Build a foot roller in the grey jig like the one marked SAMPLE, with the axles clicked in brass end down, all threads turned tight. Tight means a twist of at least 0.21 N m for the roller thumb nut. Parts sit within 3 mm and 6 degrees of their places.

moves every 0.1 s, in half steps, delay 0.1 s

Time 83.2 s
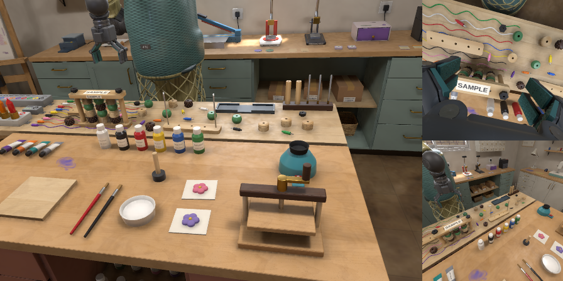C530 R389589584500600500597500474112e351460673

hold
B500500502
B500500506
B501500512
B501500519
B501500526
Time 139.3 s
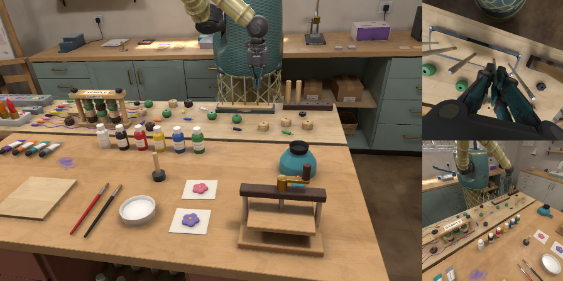C530 R543620573500600500598500481007e454488608

hold
hold
hold
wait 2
R500488502
R500474502
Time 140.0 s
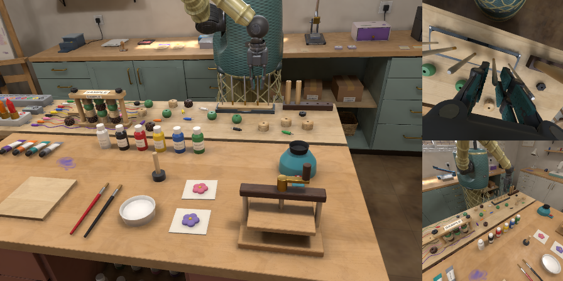C530 R543620573500600500598500481024e454488607

R502446502e484482525
R504426500e479478532
R510432501500498500500e485480527
R516452502500496500500e499488514
R518474502500488502500e502498502
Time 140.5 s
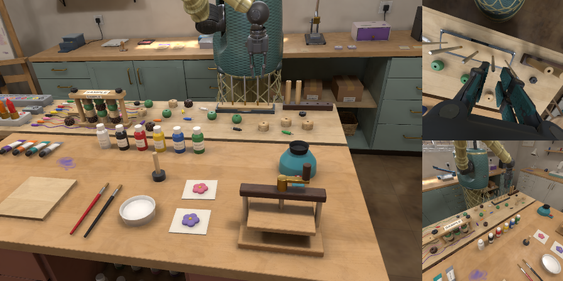C530 R543608574500600500598500481024e451484614

R516486502500478502500
R514492501500470500500
R518492502500466500516
R522496502500464500500e500518480
R526496500500462500500
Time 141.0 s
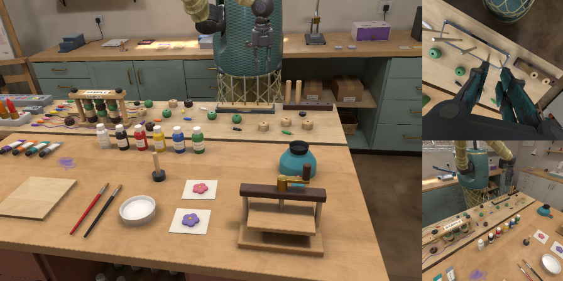C530 R548602574500600500600500503029e451485613

R526498500500462500500
R528500503500462500500
R528500505500462500500e508520479
R528500503500464500500e506522476
R526502502500464500500e508520479
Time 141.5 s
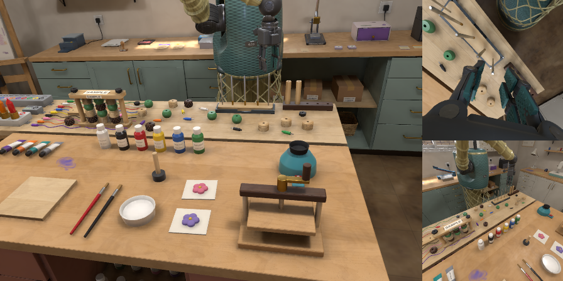C530 R555601575500600500593500538040e453489607

R528502503500462500500
R528502503500462500500
R526502502500464500500
R524506502500464500500e508524479
R524506502500464500500
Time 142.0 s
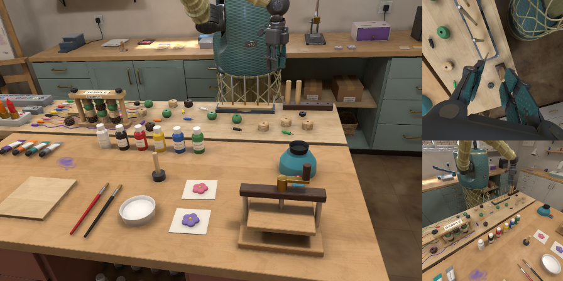C530 R562602575500600500574501567040e456494602

R522506502502464500500
R520506502500468500500
R518506502500474500500
R518508502500478500500e510518483
R524516502500474500500
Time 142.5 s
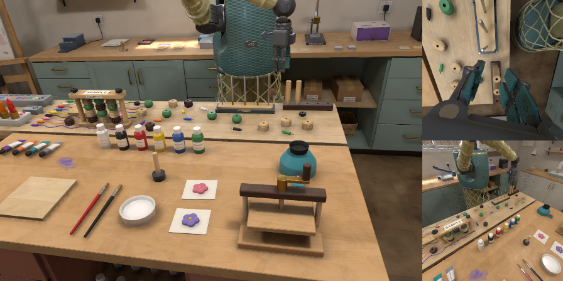C530 R568603576500600500550500587040e459499597

R530522503500470500500
R530522503500470500500
R526520502500474500500
R516516504500480500500
R510512501500488498500e503518488
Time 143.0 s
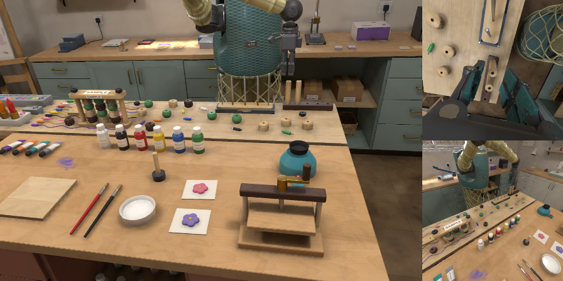C530 R574608576499600500528500596040e465504592

R506506501500494498500
R502504500500496500500
hold
hold
hold
